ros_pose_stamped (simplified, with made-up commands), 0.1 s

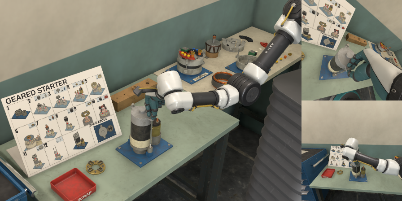R 527 -306 206, 0 0 -100, -21 -98 0, 7, tips 15 35 124, 24 58 125, 7 57 125, -10 41 66, -22 39 59. Base. Camera 1203 754 1107, -44 -70 -56, -86 50 5
pose: {position: {x: 0.5274, y: -0.3057, z: 0.2062}, orientation: {x: -0.994, y: 0.106, z: 0.001, w: 0.001}}
gripper: {position: 0.0070}
thumb: {thumb_x: 0.0146, thumb_y: 0.0354, thumb_z: 0.1243}
index: {index_x: 0.0235, index_y: 0.0576, index_z: 0.1253}
middle: {middle_x: 0.0065, middle_y: 0.0572, middle_z: 0.1253}
ring: {ring_x: -0.0096, ring_y: 0.0406, ring_z: 0.0657}
little: {little_x: -0.0217, little_y: 0.0389, little_z: 0.0593}
base: {forward: 0.0000, left: 0.0000, turn_left: 0.000}

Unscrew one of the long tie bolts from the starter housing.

pose: {position: {x: 0.5265, y: -0.3054, z: 0.2060}, orientation: {x: -0.997, y: 0.071, z: 0.002, w: 0.001}}
gripper: {position: 0.0020}
thumb: {thumb_x: 0.0146, thumb_y: 0.0369, thumb_z: 0.1243}
index: {index_x: 0.0236, index_y: 0.0531, index_z: 0.1253}
middle: {middle_x: 0.0060, middle_y: 0.0576, middle_z: 0.1253}
ring: {ring_x: -0.0097, ring_y: 0.0407, ring_z: 0.0650}
little: {little_x: -0.0215, little_y: 0.0389, little_z: 0.0593}
base: {forward: -0.0001, left: 0.0001, turn_left: 0.000}
